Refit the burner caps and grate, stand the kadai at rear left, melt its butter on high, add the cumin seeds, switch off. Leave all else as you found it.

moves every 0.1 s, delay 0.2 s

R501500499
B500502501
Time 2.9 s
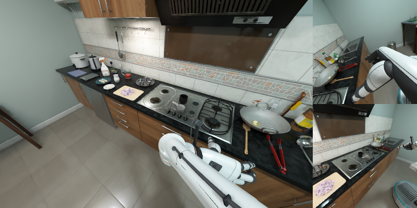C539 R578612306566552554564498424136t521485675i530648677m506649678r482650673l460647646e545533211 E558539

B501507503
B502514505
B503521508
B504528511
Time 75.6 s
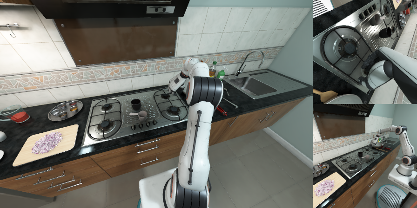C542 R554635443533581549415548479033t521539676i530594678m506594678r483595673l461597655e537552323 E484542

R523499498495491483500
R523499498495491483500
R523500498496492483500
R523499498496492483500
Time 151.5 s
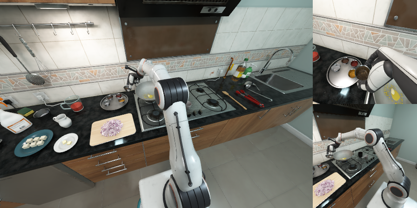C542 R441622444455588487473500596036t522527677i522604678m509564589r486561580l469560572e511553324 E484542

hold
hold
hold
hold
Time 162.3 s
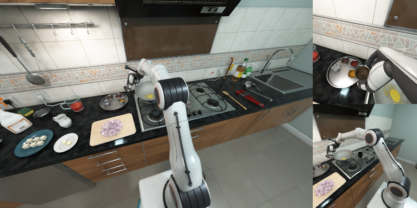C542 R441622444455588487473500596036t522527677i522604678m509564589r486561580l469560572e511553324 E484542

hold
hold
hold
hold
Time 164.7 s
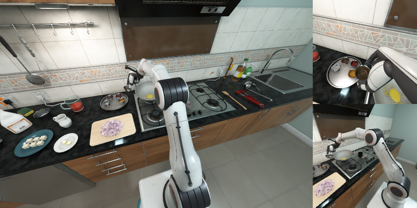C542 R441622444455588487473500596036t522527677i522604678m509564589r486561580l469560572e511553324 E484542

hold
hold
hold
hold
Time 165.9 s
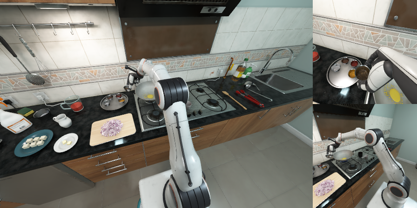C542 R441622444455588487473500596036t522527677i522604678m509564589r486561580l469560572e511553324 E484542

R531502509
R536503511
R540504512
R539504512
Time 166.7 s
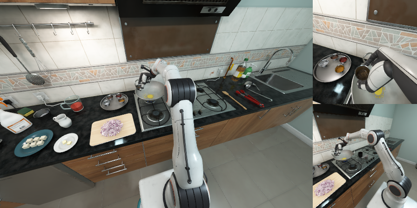C542 R470626453455588487473500596036t522527677i522604678m509564589r486561580l469560572e521556329 E484542

R539504512
R539503512501500499500
R540504513501500496500
R538503512502500493500
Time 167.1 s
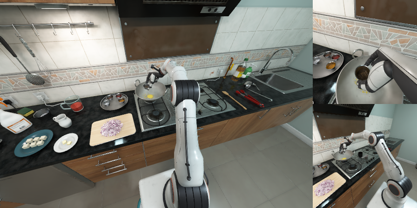C542 R487628459455589487473500596036t522527677i522604678m509564589r486561580l469560572e527561334 E484542

R529501509504500488500
R518499505505500483500
R505496501506500481500
R498496499506500480500
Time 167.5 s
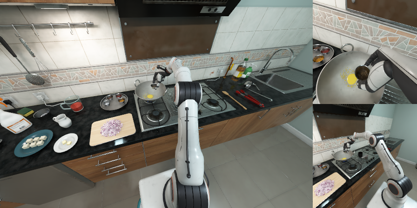C542 R500629463470595491473500596036t522527677i522604678m509564589r486561580l469560572e529562335 E484542

R494496497506500481500
R494497497506500481500
R494497497506500480500
R493498497506500480500
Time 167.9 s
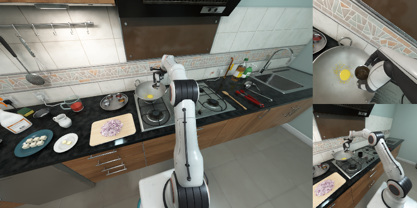C542 R501629464497600499473500596036t522527677i522604678m509564589r486561580l469560572e523558331 E484542

R491498496506499481500
R491499496506499481500
R491498496506500481500
R491499496505500481500
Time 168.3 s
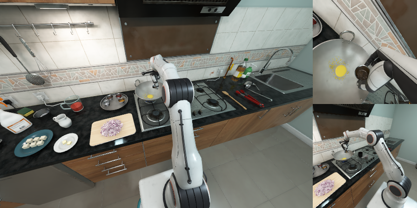C542 R500628463525596507473500596036t522527677i522604678m509564589r486561580l469560572e516555327 E484542

R491500496505500481500
R492502496506500481500
R492501497506499481500
R492500497505499482500
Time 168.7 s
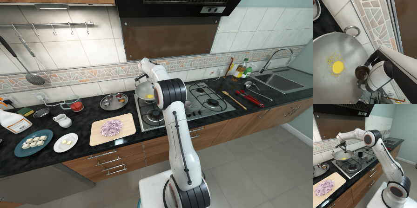C542 R498628463550585514474500596036t522527677i522604678m509564589r486561580l469560572e509555326 E484542

R492500497505500483500
R493501496505500484500
R494501497504499486500
R494500497504499487500
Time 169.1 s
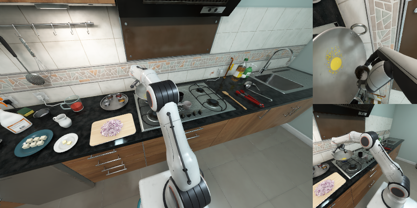C542 R496628462571567520473500596036t522527677i522604678m509564589r486561580l469560572e503558326 E484542

R495500497504500487500
R495501497504500487500
R495500498504500487500
R495501497503500487500
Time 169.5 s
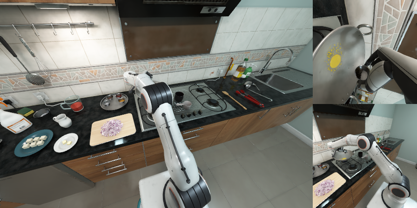C542 R494627462581553523473500596036t522527677i522604678m509564589r486561580l469560572e498561327 E484542

R495501497503500487500
R496502498504500487500
R497502498504500487500
R497502498504500488500
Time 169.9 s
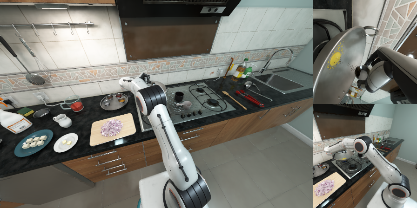C542 R492627461591534526473500596036t522527677i522604678m509564589r486561580l469560572e493565328 E484542

R498501498503500490500
R499501498501500494500
hold
R501499499500500499500
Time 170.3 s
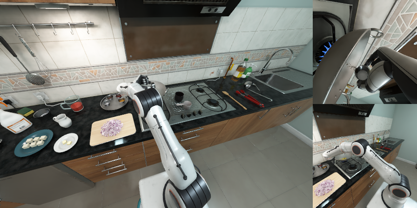C542 R491627461594522527473500596036t522527677i522604678m509564589r486561580l469560572e490569330 E484542

hold
hold
R501499499
hold
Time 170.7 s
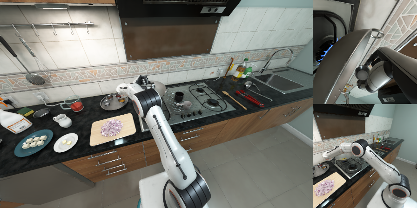C542 R491627461594521527473500596036t522527677i522604678m509564589r486561580l469560572e490569330 E484542

hold
hold
hold
hold
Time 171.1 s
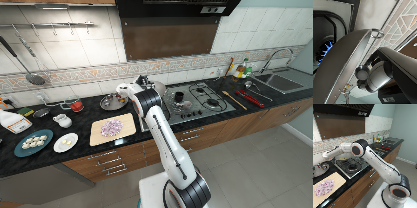C542 R491627461594521527473500596036t522527677i522604678m509564589r486561580l469560572e490569330 E484542

hold
R503498500499500504500
R504497500498500508500
R506494500497500512500
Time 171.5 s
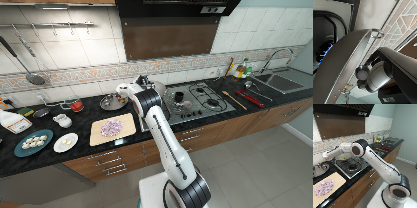C542 R491627461593524526473500596036t522527677i522604678m509564589r486561580l469560572e490569330 E484542

R507494501496500516500
R509493502495500518500
R509493502494500519500
R509493501494500519500
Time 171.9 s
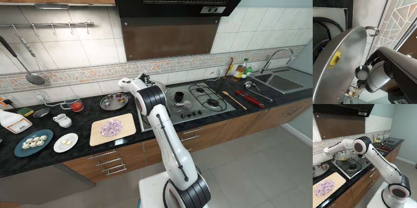C542 R493627462587543524473500596036t522527677i522604678m509564589r486561580l469560572e495563328 E484542

R509494501495500519500
R509494502495500519500
R509495502495500519500
R509495501495500519500
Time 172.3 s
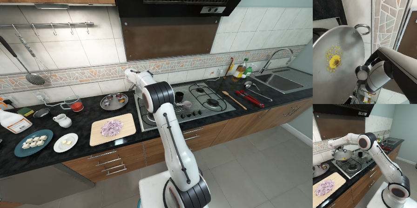C542 R496626462572567520473500596036t522527677i522604678m509564589r486561580l469560572e502558326 E484542

R509495501495500519500
R508496501494500519500
R508497501494500519500
R507497501495501519500
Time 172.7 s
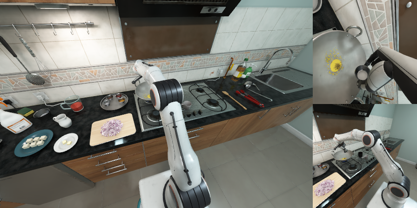C542 R498625463550585514473500596036t522527677i522604678m509564589r486561580l469560572e509555325 E484542

R505497499496502519500
R499497496497504518500
R493497493498506518500
R486496489499509517500
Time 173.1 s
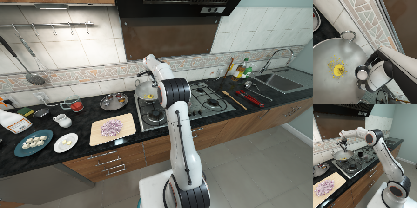C542 R498625462526596508476499597036t522527677i522604678m509564589r486561580l469560572e515554326 E484542

R480495485500512515500
R472495481502514512500
R468495479503515509500
R466494478503517508500
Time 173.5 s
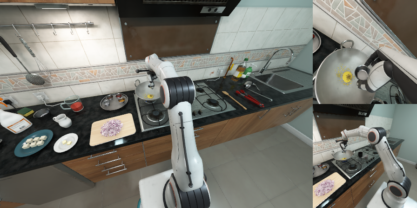C542 R488624457504600506493494600036t522527677i522604678m509564589r486561580l469560572e515550320 E484542

R465495478503517507500
R464495479503517506500
R463496479503517506500
R461496481503517507500
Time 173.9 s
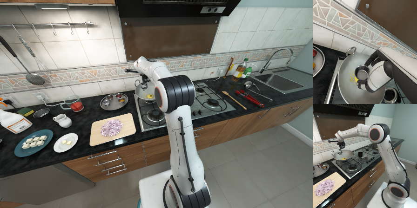C542 R472622448495599512519489598036t522527677i522604678m509564589r486561580l469560572e510546312 E484542

R461497482503517507500
R461498484503517507500
R460499485503517507500
R459500486502517507500
